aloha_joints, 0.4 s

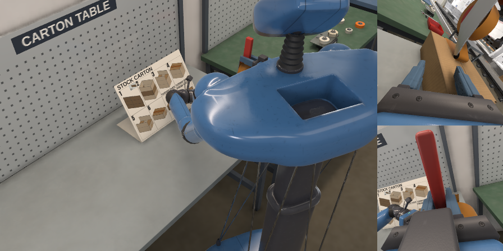R joints 11 6 120 55 -51 -36, 621 -177 300, 88 48 1, 47 -88 -9, 26. L joints -3 34 52 76 -83 113, 642 -29 107, 6 -97 -25, -90 -16 40, 65. Torso joints 673. Base. Camera -787 612 1348, 69 -24 -68, -35 -94 -2
[-0.053, 0.599, 0.915, 1.323, -1.446, 1.974, 0.69, 0.193, 0.103, 2.100, 0.956, -0.892, -0.625, 0.28, 0.673, 0.000, 0.000, 0.000]

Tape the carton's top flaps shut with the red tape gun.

[-0.053, 0.630, 0.805, 1.338, -1.433, 1.897, 0.70, 0.166, 0.090, 2.112, 0.927, -0.885, -0.657, 0.00, 0.672, 0.000, 0.000, 0.000]
